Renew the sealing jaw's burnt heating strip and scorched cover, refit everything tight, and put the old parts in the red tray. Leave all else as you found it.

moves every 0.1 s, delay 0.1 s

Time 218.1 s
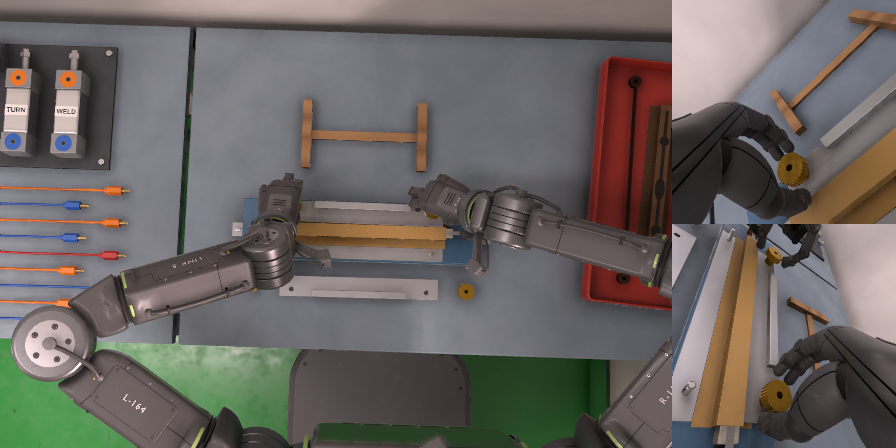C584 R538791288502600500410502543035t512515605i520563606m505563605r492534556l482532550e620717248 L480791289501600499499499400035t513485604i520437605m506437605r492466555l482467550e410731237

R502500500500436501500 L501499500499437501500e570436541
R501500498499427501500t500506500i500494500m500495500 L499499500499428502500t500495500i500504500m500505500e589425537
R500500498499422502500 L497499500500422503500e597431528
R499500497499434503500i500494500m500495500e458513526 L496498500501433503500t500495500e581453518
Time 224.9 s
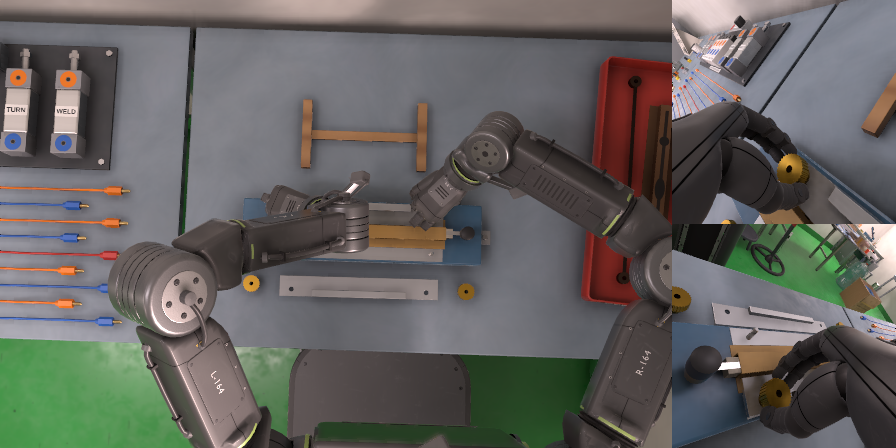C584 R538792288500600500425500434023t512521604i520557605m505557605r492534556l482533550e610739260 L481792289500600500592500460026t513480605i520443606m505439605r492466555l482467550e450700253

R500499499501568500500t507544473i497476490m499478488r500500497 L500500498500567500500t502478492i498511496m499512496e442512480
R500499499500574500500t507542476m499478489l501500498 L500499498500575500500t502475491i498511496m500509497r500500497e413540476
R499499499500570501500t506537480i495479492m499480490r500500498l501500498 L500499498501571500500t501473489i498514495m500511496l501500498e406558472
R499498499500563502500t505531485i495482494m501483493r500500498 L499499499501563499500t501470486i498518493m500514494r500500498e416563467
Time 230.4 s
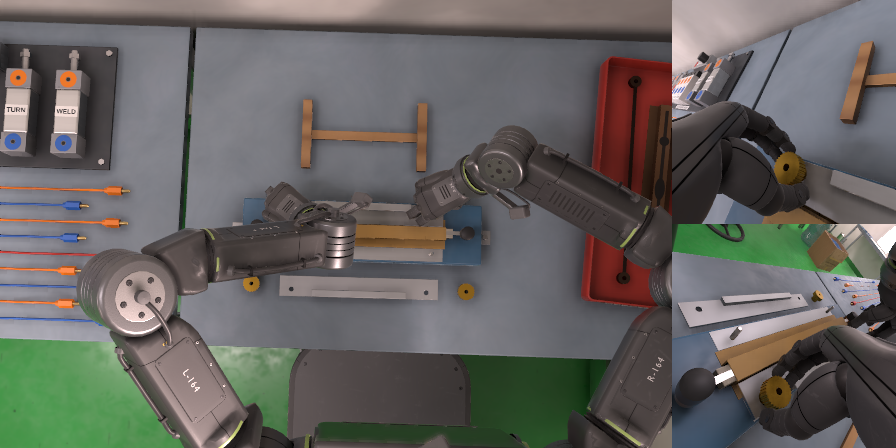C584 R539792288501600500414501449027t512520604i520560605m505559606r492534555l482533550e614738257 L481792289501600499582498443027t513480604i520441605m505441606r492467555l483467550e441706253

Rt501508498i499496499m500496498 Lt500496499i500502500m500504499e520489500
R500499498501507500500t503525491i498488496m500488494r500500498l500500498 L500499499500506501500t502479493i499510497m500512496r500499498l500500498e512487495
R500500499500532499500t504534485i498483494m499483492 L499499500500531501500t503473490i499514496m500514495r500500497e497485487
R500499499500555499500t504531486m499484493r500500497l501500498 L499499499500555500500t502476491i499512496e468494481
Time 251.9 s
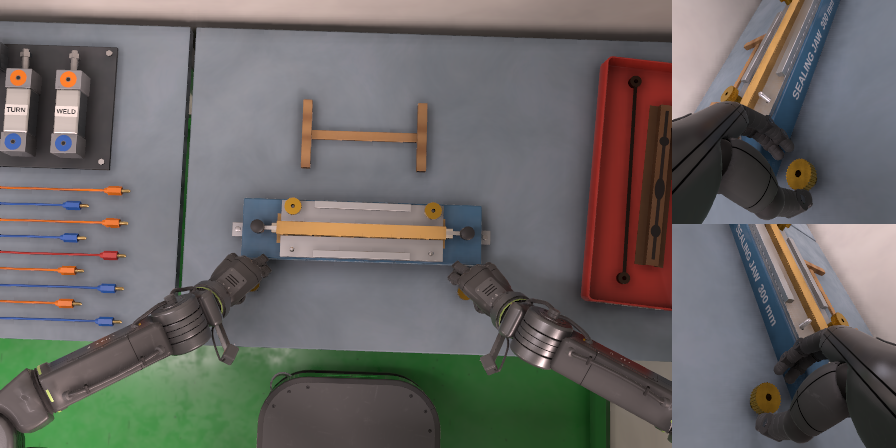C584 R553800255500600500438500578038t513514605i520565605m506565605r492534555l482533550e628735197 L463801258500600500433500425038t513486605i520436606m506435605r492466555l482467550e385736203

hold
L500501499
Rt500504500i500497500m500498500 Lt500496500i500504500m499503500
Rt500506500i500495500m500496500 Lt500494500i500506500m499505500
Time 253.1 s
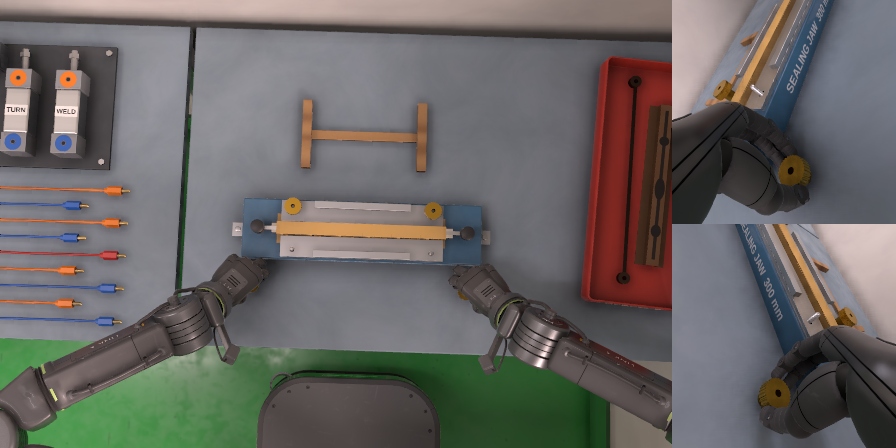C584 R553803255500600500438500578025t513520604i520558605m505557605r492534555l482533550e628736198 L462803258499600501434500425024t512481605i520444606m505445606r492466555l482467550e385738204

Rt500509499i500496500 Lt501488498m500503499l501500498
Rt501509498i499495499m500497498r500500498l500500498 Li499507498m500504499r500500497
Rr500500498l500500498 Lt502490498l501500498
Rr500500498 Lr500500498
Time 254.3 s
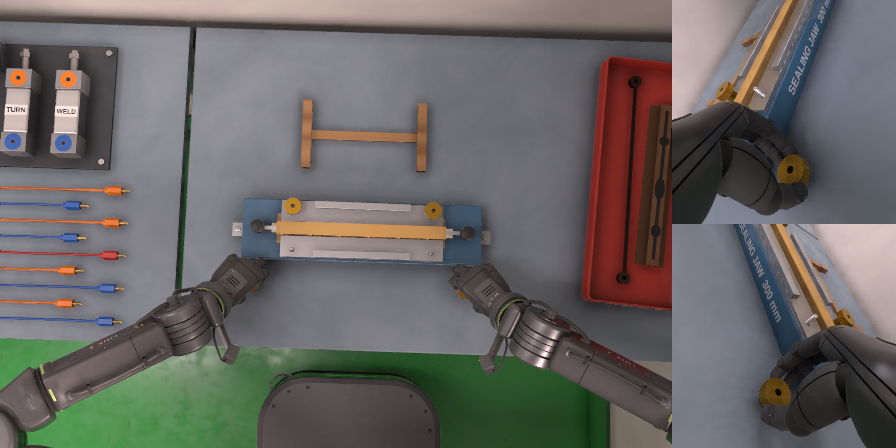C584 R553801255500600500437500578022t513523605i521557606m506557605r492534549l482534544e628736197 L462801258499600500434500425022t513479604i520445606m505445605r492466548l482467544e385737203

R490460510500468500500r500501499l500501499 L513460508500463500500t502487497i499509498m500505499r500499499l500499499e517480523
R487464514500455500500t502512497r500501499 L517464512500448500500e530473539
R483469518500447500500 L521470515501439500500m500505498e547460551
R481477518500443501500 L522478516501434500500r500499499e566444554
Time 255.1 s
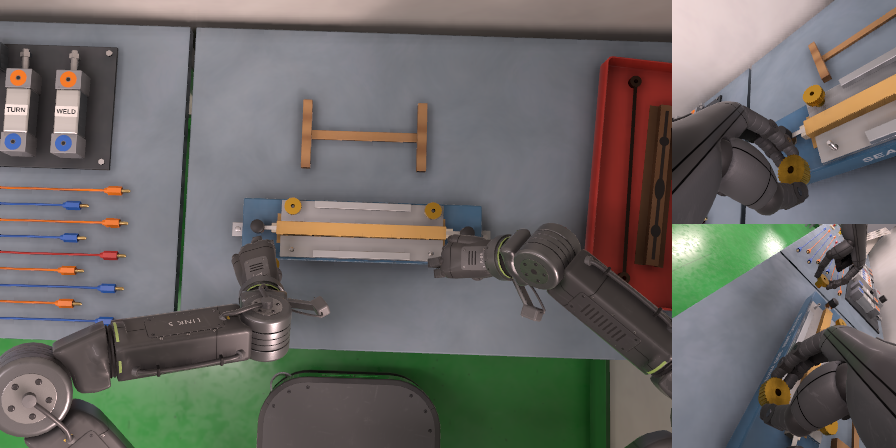C584 R545784264502600500400502495022t513523605i520557605m506557605r492536547l482535542e616731214 L473785266501600498536498407021t513479604i521445606m506445605r492464547l482465543e413713225

R481500514500448502500e446494543 L517498514502440502500e598465507
R485502511500460501500e450480532 L514501510502453501500e576481502
R491505506501475500500e463478520 L509505506502470500500e551492501
R496506503501488499500e479486510 L504506502e528499501
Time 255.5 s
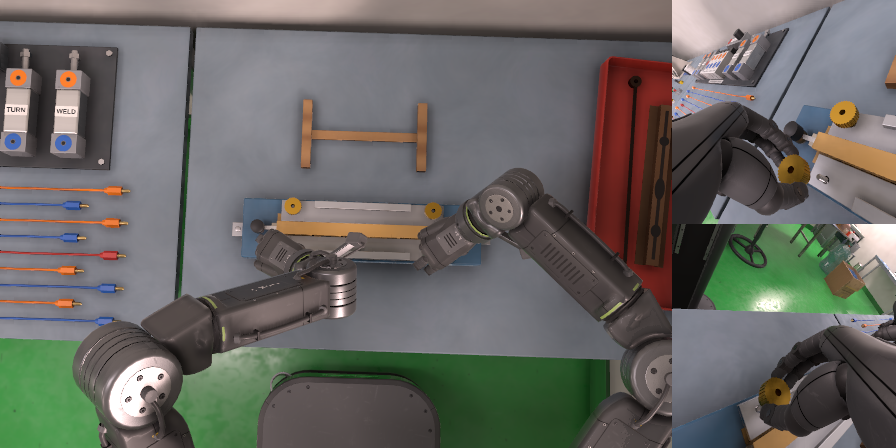C584 R539785269500600499420499440022t513523605i520557605m506557605r492536547l482535542e600730228 L479785271499600499587500451021t513479604i521445606m506445605r492464547l482465543e444698229

Re490493504 L501504500
hold
L500501499500500500500
hold
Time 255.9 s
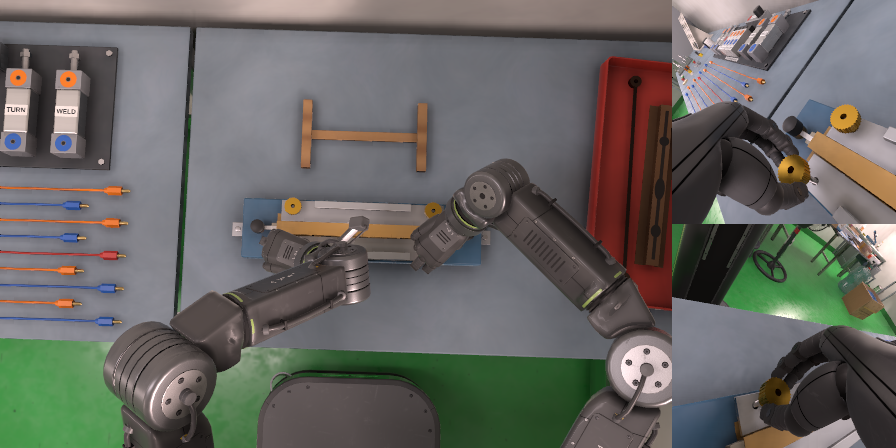C584 R538786270500600500427500432022t513523605i520557605m506557605r492536547l482535542e595726230 L480786272499600501593501463021t513479604i521445606m506445605r492464547l482465543e451698229

hold
R499502499 L499502499
R498505499 L499505499
R498507499 L499507499
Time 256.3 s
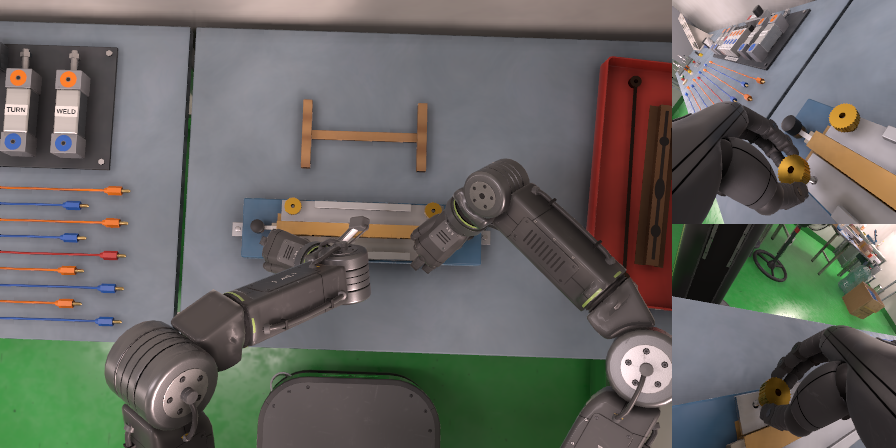C584 R538787270500600500427500432022t513523605i520557605m506557605r492536547l482535542e595726230 L480787272499600500593501463021t513479604i521445606m506445605r492464547l482465543e451698230

R499506499 L499506499
R500504499 L499504499
hold
hold
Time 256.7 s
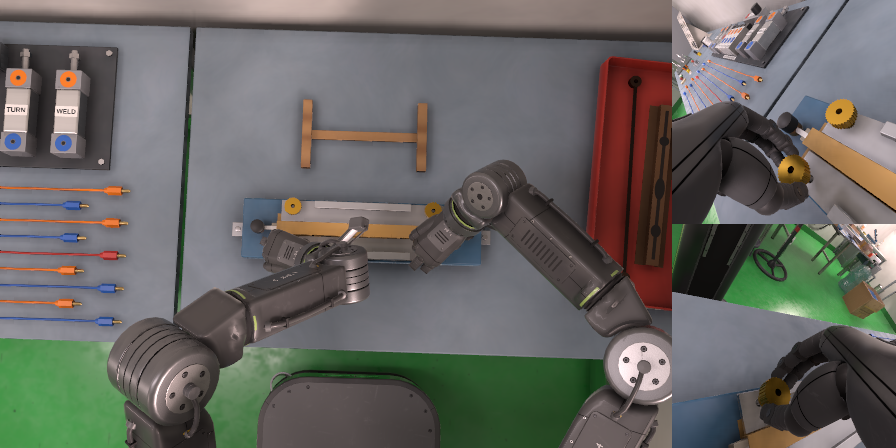C584 R538789271500600500427500432022t513523605i520557605m506557605r492536547l482535542e595728231 L480789272499600500593501463021t513479604i521445606m506445605r492464547l482465543e452699230

hold
hold
R499499499
L499499499
R498499499
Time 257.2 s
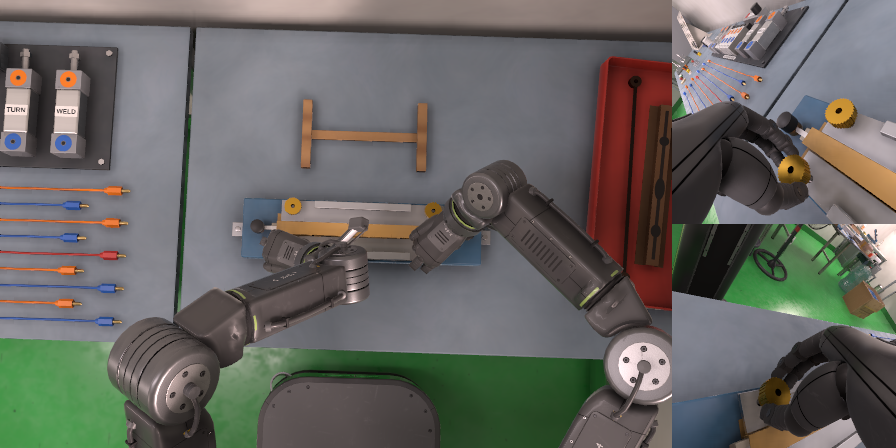C584 R538789271500600500427500432022t513523605i520557605m506557605r492536547l482535542e595728231 L480789272499600500593501463021t513479604i521445606m506445605r492464547l482465543e452699231

L498499499
hold
L499499499
Rt500512497
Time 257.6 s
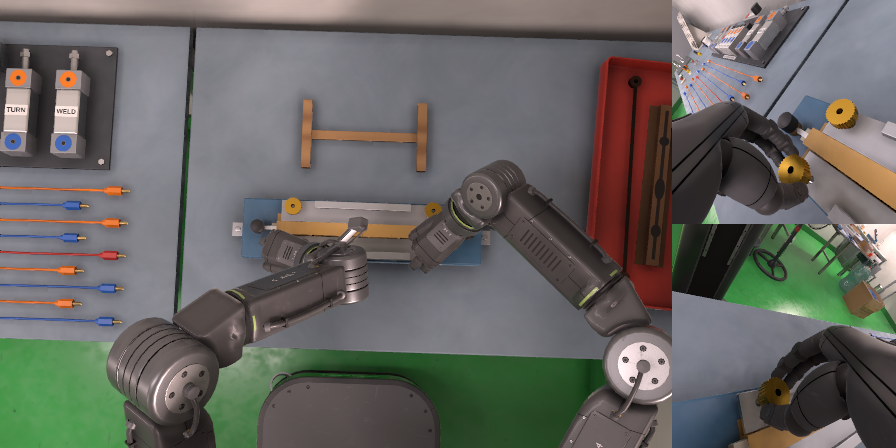C584 R537789271501600500427500432022t513523605i520557605m506557605r492536547l482535542e595728231 L480789272499600500593501463021t513479604i521445606m506445605r492464547l482465543e451699231

hold
L499500499
R499503499 L499504499
R500507499t501509498i500494499m500497499 L499508499t502490498i499507498m500503499
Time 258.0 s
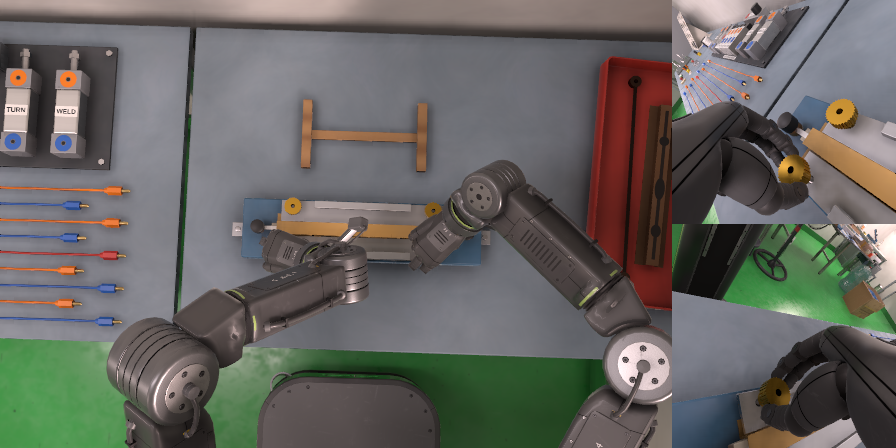C584 R537789271501600500427500432022t513523604i520557605m506557605r492536547l482535542e595728231 L480789272499600500593501463021t513479604i521445606m506445605r492464547l482465543e451699231

R500508499t500503500i500498500m500499500 Lt501497500i500502500m500501500
Rt500499500i500501500m500501500 Lt500501500i500499500m500499500
R499501499501500501500t500499500i499502500m500502500 L499501499i500498500m500498500
Rt500499500m500502500 Lt500501500i500498500m500498500
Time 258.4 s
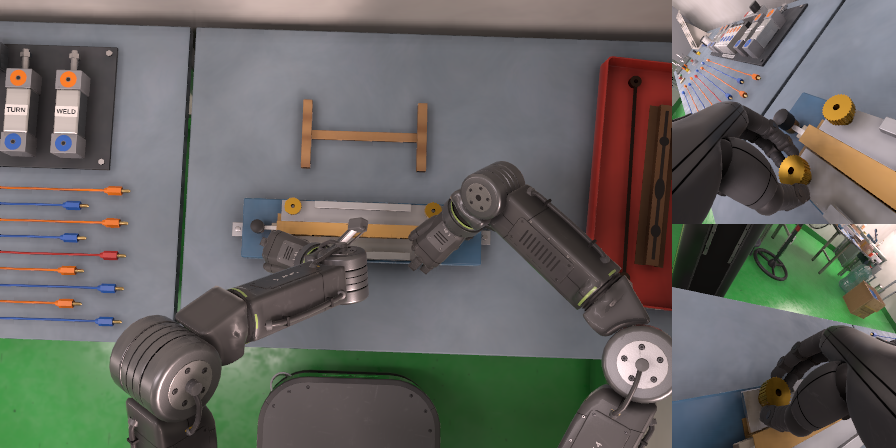C584 R538791270500600500427500432024t513521605i520558606m506558605r492536547l482535542e595729231 L480791272499600500593501463024t513481605i521445606m506445605r492464547l482465543e452700231

Ri500501500 Lt500501500i500497500m500497500
Rm500499500 Lt500501500m500498500
Rm500499500
hold
hold
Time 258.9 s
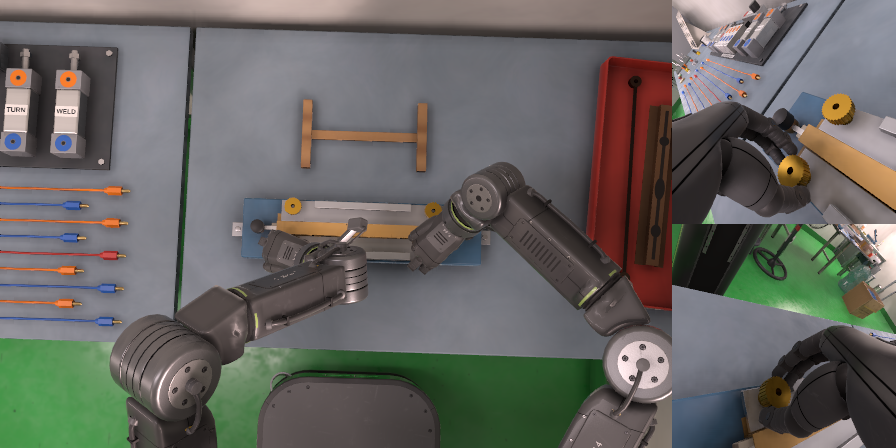C584 R537791271500600501427500432026t513520605i520559606m506558605r492536547l482535542e595729231 L479791272499600500593501463029t513483605i521441606m506442605r492464547l482465543e452700231

R499499498t500502499i500497499m500498500r500497509l500498508 L501499499t500493499i499504499m500504500r500502509l501502507
R499499498500504500500t501514496i499493498m499495498r500498508l501498507 L501498500500504500500t501485497i498510498m499505499r500502508
R499499498500524500500t503531488i498485496m499487495r500499504l500499504 L501498500500524500500t503469489i497517494m499512495r500501504l500501504
R499499498500548500500t506544475i497477491m499480490r500500498l500501498e534501478 L499498500500548500500t506458478i497523491m499518491r500500498l500499499e466496494
R499498498500567500500t508545471i497475489m499479489 L499498499500567500500t505461480i497521491m500517492l501500498e440504494
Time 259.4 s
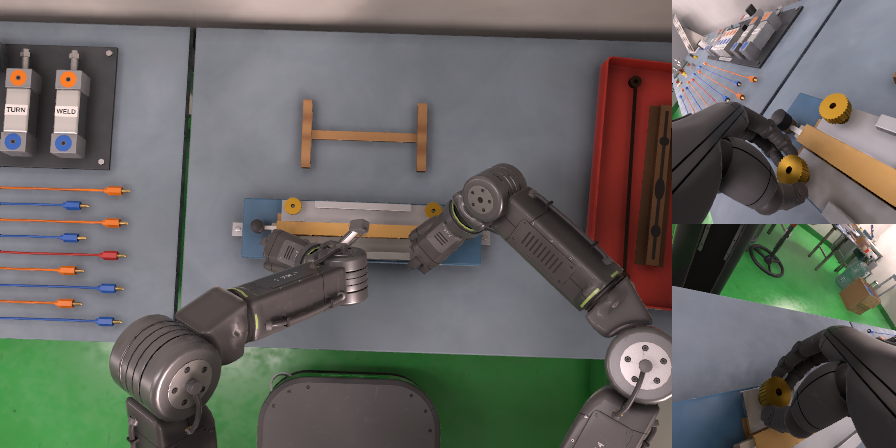C584 R538791271500600501422500437021t512523604i520557605m505556604r492534554l482533549e597729230 L480791272499600500590501456021t513479604i520445605m505445604r492466554l482467549e451700231

R499498498500575500500t509544473i497476490m498480490r500500498e539487465 L500499498500575499500i495519492r500500498l501500498e415524496
R499498498500573501500t510540477i498479492m497481491r500500498l501501498e529479468 L500499498500573499500t506467485i494514494m499513494r500500498l500500498e405543495
R498498498500568502500t510535482i498482493m496484493r500500498 L499498498501568499500t504475491i498513496m498510496r500500498e406555490
R497498498501560503500t511529488i497487496m496487496r500500498 L498498499502560499500t503484495i499510497m499506498r500500498l500500498e423553485
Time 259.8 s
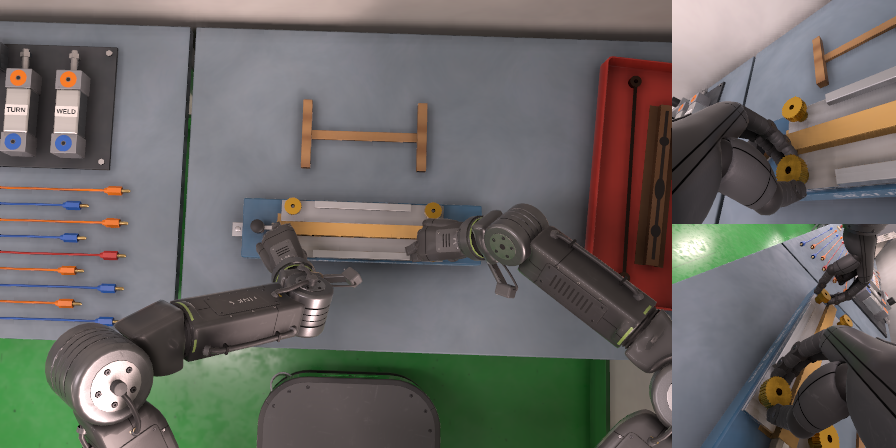C584 R538791271503600500400503509019t508524604i521555605m508556604r492534551l482534546e609725220 L480791272500600499534499406020t512477604i519445605m506445604r492466551l483467546e429705229

R497498498501550502500t511521493i497491498m502495499r500501498l500500498e471438492 L498498499502551499500t502490498i499507498m500504499r500500498l500499498
R498498497500542501500t509514496i498495499m502500500r500501498e470451496 L498498500501543499500t502493499i499506499m501503500e462526484
R498499497500537501500t509511497i498496499m501501500r500501498e484478499 L499498500501539499500t501494499i499505499m501502500r499499499e472521487
R497499497500536501500t507509498i499497499m501501500e502506503 L499499499500538500500t501492498i499506499m500504499l500499499
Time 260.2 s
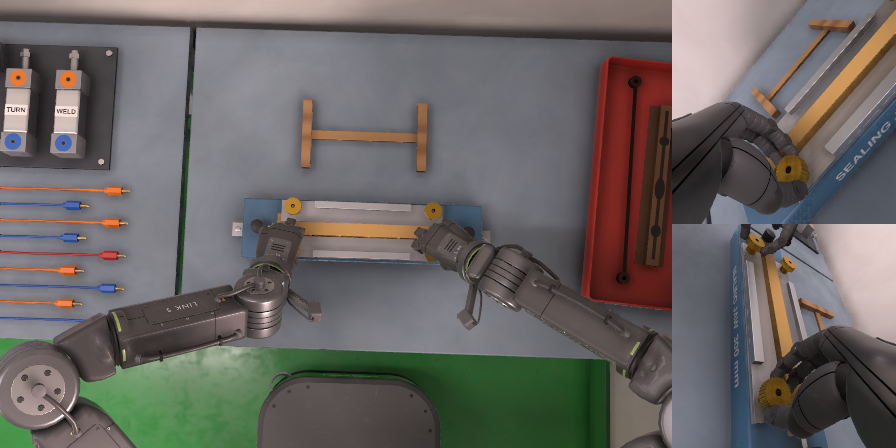C584 R538791271501600500424501566020t510523604i520556605m504554604r492535548l482535543e604708215 L480791272500600500473500404022t513479605i521445606m505444605r492466548l482466544e408718224

R497499498501542500500t507508499r500501499e513528508 L499500498500543500500m500503499
R498498499501549500500t508513497i499493499m501495499r500501500e510537515 L499500498500548500500r500499500e490509494
R499498500502555500500t508523492i499489497m500490496r500500501l500500501 L499499499501553499500t500490497i498508497m500505498r500499499e489527499
R499498501502560500500t505530487i498485495m500484493 L499499500501558499500t500487497i498510497m500507497e490547505
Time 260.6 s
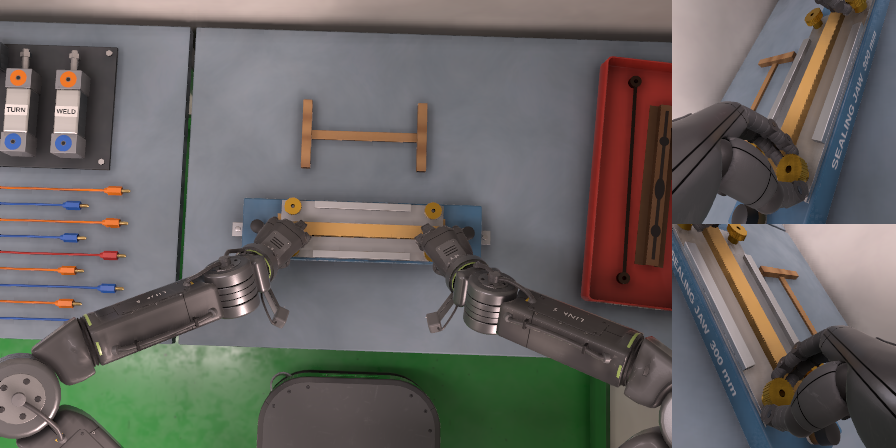C584 R537792270500600498460502592022t514523605i520556605m505558605r492536547l482535543e606713217 L480791272499600499432499427022t513478604i521444606m505444605r491465548l482465543e402721221

R499498500501564500500t503528489m500485494r499500500e458496529 L498499500500563498500t501485496i498511497m500508497
R498499500500569499500l500500499e436477529 L498499499499569498500t501479493i498513496m500509496
R499499499500573499500t502526490i498486496m499486495r500501499e416460522 L499499499499574498500i497515495
R499498499500570498500t501523491i498488496m499489496e409456513 L500499498499571498500t499482494i497514495m500509497r500499500
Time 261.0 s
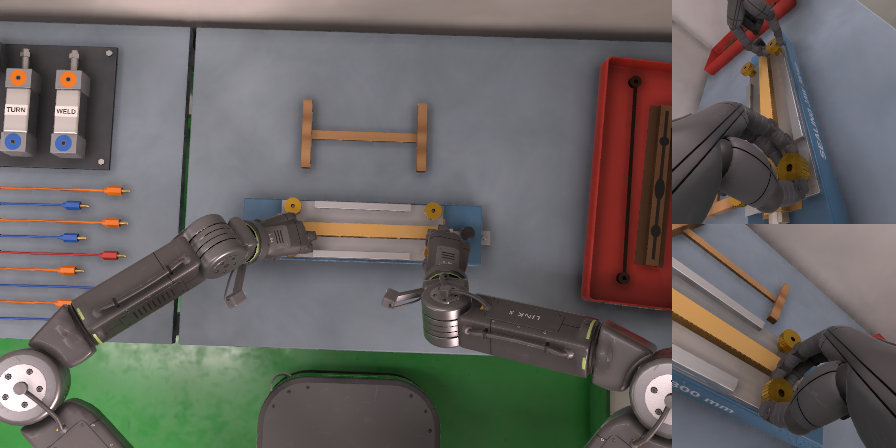C584 R537792270498600499529502596020t515524605i520556605m506557605r491535548l482535544e596713225 L480791272498600500401498485020t514477604i521444606m505444605r491464547l482465543e401735224

R500498499501563497500t501520493i499490497m499490497e420468507 L500499498499564498500t499484495i497514496e542506530
R500498499501556498500t500516494i499491497m500492497 L500499498499557499500t499486496i498512497m500508498e546485527
R500498499501542498500t500508498i500496499m500496499 L500498498499542500500t500494499i499505499m500504499e540475520
R500498498500525499500t501500500i499500500m500499500 L500498499500525501500t501500500i500499500m500500499r500501500
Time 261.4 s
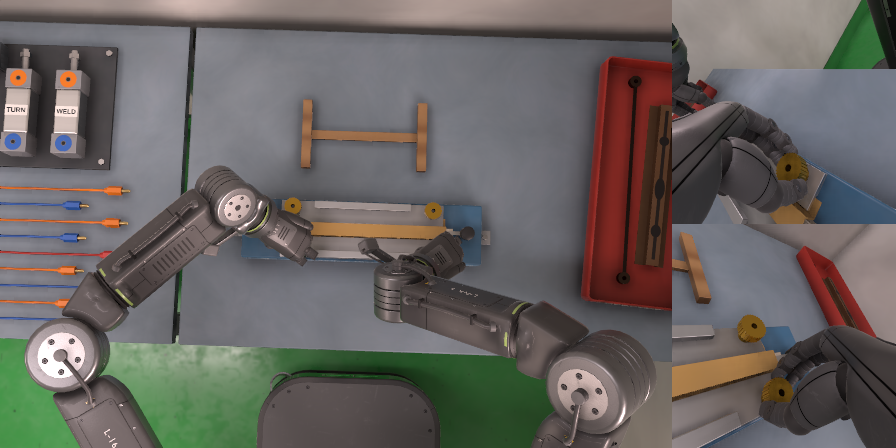C584 R537791270499600500586501552020t515524604i520557605m505558605r492536547l482535543e570702228 L480791272501600500417501556020t513477604i520444606m505444605r492464547l482465543e413738233

Rt501499500i500501500m500501500 L500498499500511501500t502501500i500498500m500499500
Rt501499500i500502500 Lt501501500i500498500m500499500
Rt500498500i500502500m500502500 L499499498t500502500i500498500m500498500
Rt500497500i499503500m500503499 Lt500503500i500497500m500497500
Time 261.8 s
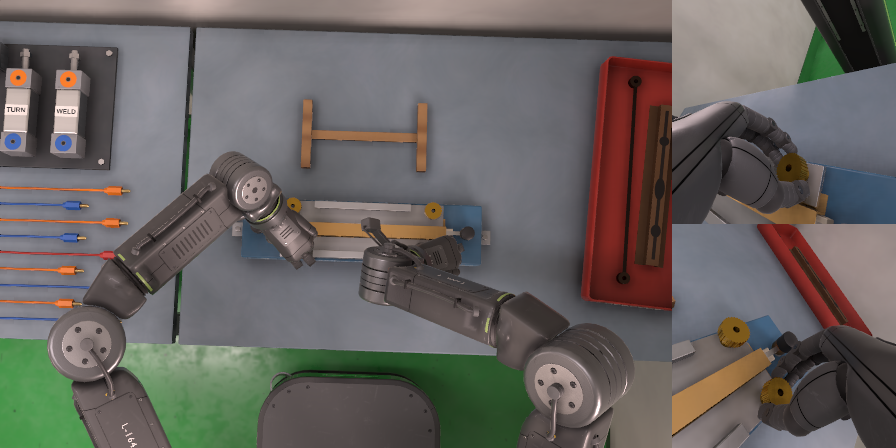C584 R537791270500600500595500532025t515522605i520559605m505560606r492536547l482535543e566703230 L480791272500600499431501573025t514479605i521441606m504442605r492465547l482465543e419733236

Rt499493500i499506500m500506499r500498502l500500502 L500499498500500500500t499505500i500495500m501494500r500500503l500501503
Rt498495500i500504500m500504500r500499502l500499502 Li499496499r500501503
Ri501501500m500501500r500498506l501498505 Lt499503500i499498499m501498500r500501506l501502505
Rm500498500l500499503 Ll500500503
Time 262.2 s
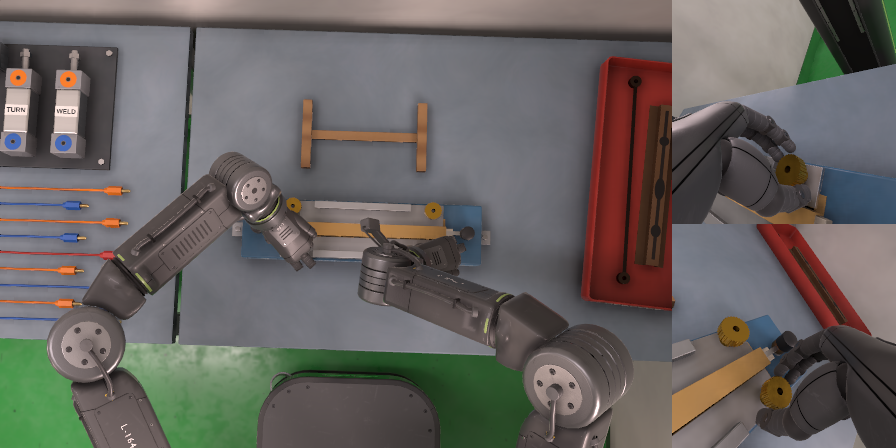C584 R537791270500600500595500532035t514517605i519564606m505565605r492535549l482534544e566703230 L480791272500600499431501573034t514483605i520437606m505436605r492465549l482466545e419733236

Ri500499500r500500503l500500502 Lt499501500m500501500r500501504l500500502
R500499499500499500500r500500502l500500501 L500500499500499500500r500500502l500500501
R501499500500482500500r500500502l501500503 L500500499500482500500r500500502l500500501e489496494
R501499500500458500500 L500499499500458500500
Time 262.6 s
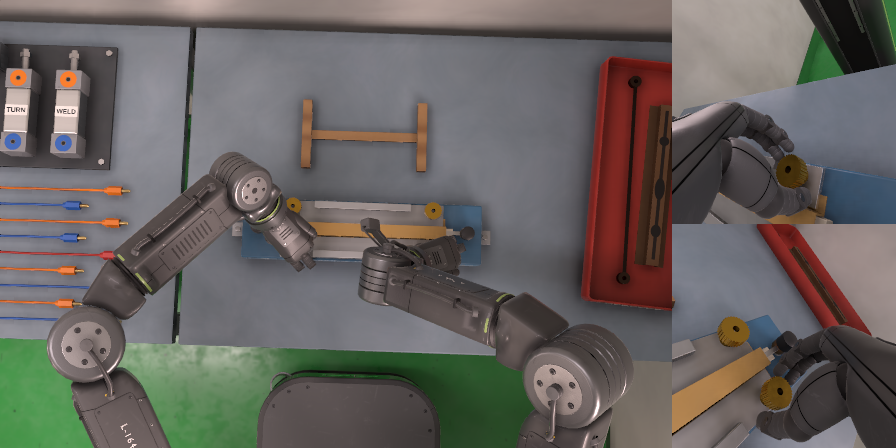C584 R537791270500600500595500532035t513516605i520563606m505563605r492534553l482533547e566703230 L480791272500600499431501573035t513484605i520436605m505437605r492466554l482467548e419733236

R501499499500437500500 L500499499501437500500l500500501e460483472
R500499497500426500500e563506485 L500498498501426500500l501501501e458482467
R499499496500425501500e582528485 L501498498500425499500
R499499498501428501500e592549484 L502498499500428498500
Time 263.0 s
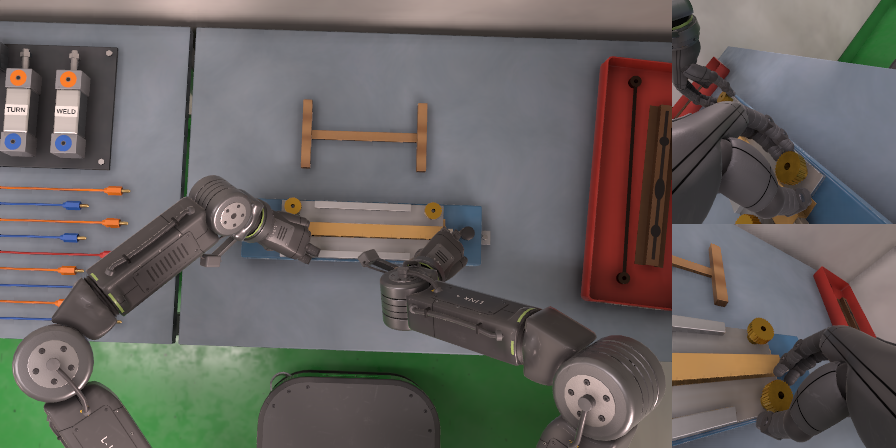C584 R537791270500600499562501578035t513516605i520563606m505563605r492534555l482533550e577701226 L479791272499600500403499524035t513484605i520436605m505437605r492466556l482467549e409728229

R501499500502436501500e583558481 L504498499501435498500e509441481
R503499500502446501500 L502498498501446498500e526436487
R504499500502456500500e542530481 L501497497500456498500e527450492
R502499500502462501500e529522484 L499498496500463498500e514477497
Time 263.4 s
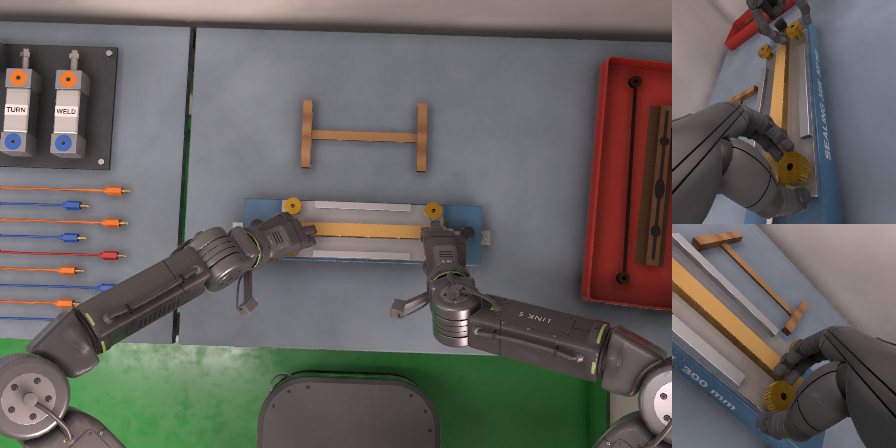C584 R537791270500600499492501600035t513516605i520563606m505563605r492534555l482533550e603716221 L480792273499600500413499450035t513484605i520436605m505437605r492466556l482467550e408712222

R500499500501464501500e523519487 L500499497500464499500e497505502
R500500500500459500500 L500500499501459500500e487528508
R500500500500452500500e512511492 L501498502501451500500e489539514
R501499500501446500500e511525497 L500497502502444499500
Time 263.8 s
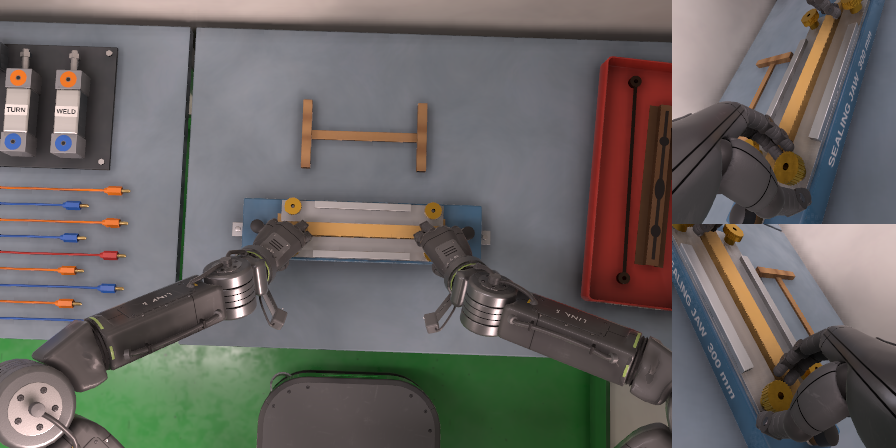C584 R537791270500600499450501587035t513516605i520563606m505563605r492534555l482533550e611721216 L480792271499600499441499419035t513484605i520436605m505437605r492466556l482467550e409709221

R501498501501441501500 L500497501502439499500
R501498500501437501500 L500498500502436500500e542497526
R500499499500431502500 L501499499501432500500e563478525
R499499499500426502500t499501500i500498500m500499500 L501500499500428501500t500499500i500501500m500501500e584459517
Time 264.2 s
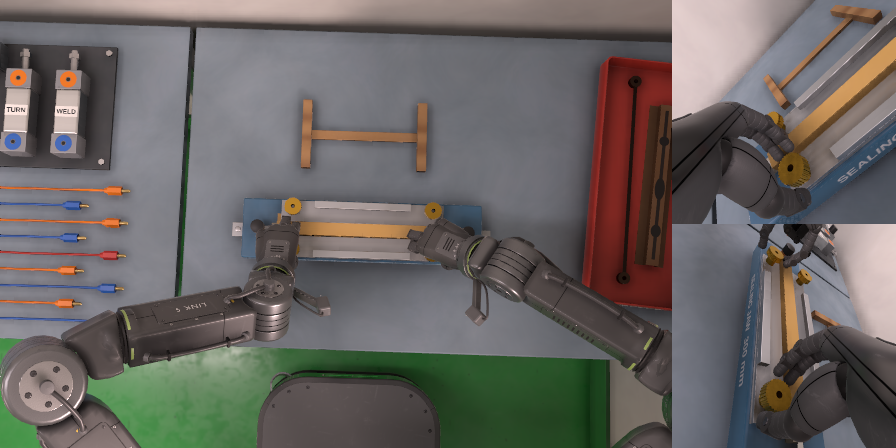C584 R538791270502600499409502541035t513516605i520563606m505563605r492534555l482533550e614730216 L480791272500600500503500400035t513484605i520436605m505437605r492466556l482467550e414716228

R498498498500428503500t499505500i500494500m500495500 L500499499500429501500t500495500i500505500m500505500e592456508
R498498498500434503500e462513533 L499498499501434502500m500505500e579471504
R498499497500441502500t500505500i500494500m500495500e457493531 L499497499501440502500t500495500i500505500m500505500e564484502
R498499498500457500500t500505500m500495500e463482523 L499498499501457501500t500496500i500505500m500505500e544493501
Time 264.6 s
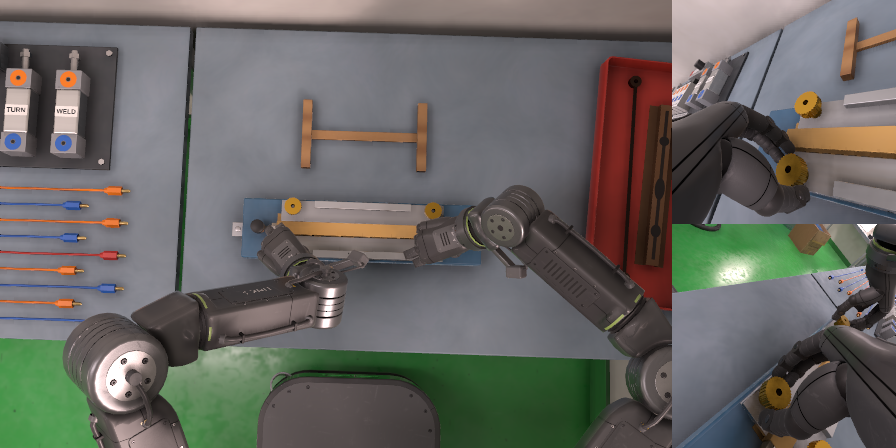C584 R538791270500600500407500463027t512519605i520559606m505559605r492534555l482533550e605738226 L480792272500600499572500431028t513481605i520440605m505440605r492466556l482467550e439704232

R498498499500475499500t501515496i499492498m500494498r500500499l500500499 L500499499500475500500i500501500m500501500
Rt504534485i498484494m499487494r500500498l500500498 Lt502482495i499507498m500507497r500500498l500500499
R499499499501498499500t505541477i497480491m499483491r500500497 L499499499500498500500t505466484i498515494m499515492l500500498
R499499499501519499500t503536482i498483493m500486493l500500498 L499499500500519500500t507459478i498520492m499520490r500500497
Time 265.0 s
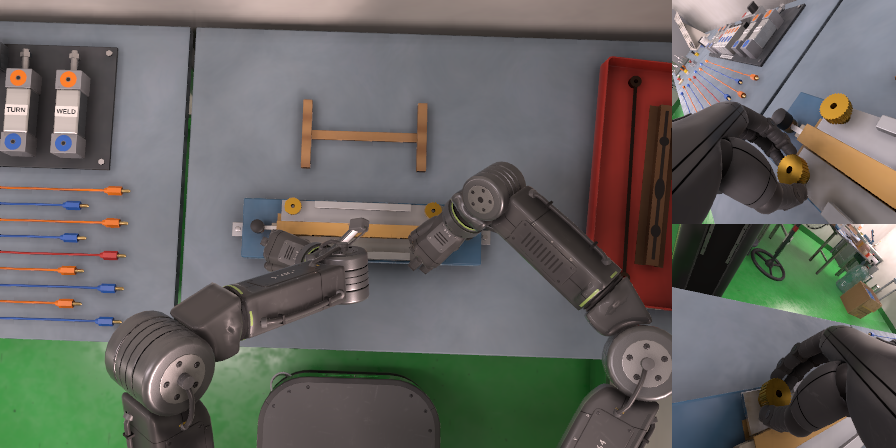C584 R538791270499600500427499432021t514522605i520555605m505555604r492534554l482533549e597734231 L480791272500600500593500463023t511479605i520443605m505443605r492466555l482467550e450702232

R498498498501544499500t502531485i498484494m500488494r500500498l501500498 L498499500500544500500t507463480i498519493m499518491l501500498
R498498498501565499500t501528488i498485495m500489496r500500498e540488469 L498498500500565500500t508463480i497520492m500519491r500500498l501499498e454494490
R499498499500575500500t502524490i498488496m500491496r500500498l500500498 L499499499500575500500t507465482i497517494m501517492r500500498e428512492
R498498499500574501500t502519493i498491497m500493497r500500498l500500498 L499499499500575499500t504469487i498514496m501513495r500500498l500500498e412533493
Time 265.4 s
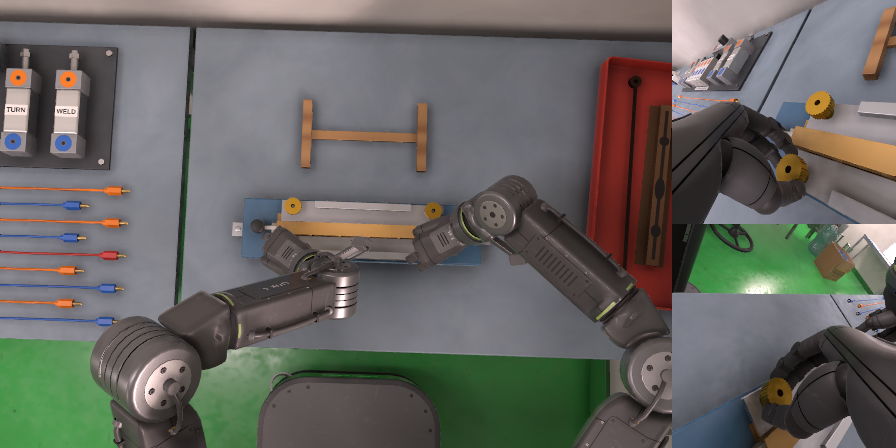C584 R538791270501600500407501463020t512523604i520555605m505555604r492534552l483533547e604732226 L480791272499600500573500432019t512477604i520445604m504446604r492466552l483467547e444700231

R498498500500569502500t502517495i499492498m500494498r500500498 L500499499500570499500t502475491i498511497m499511496r500500498l500500498e408550491
R498498499501561502500t502516495i499493498m500495498r500500498l500500498 L499499500501562499500t501483495i497508498m499508498r500500498e420553486
R498498499501551502500t503519494i499493498m500495498 L499499500502552499500t500489497i498506498m500505498r500500498l500500498
R499498498501543501500t503522493i498492498m500494498r499501499l500501499e467442495 L499499500502544499500t500492498i499504499m501504499r500500498l500499498e457532484
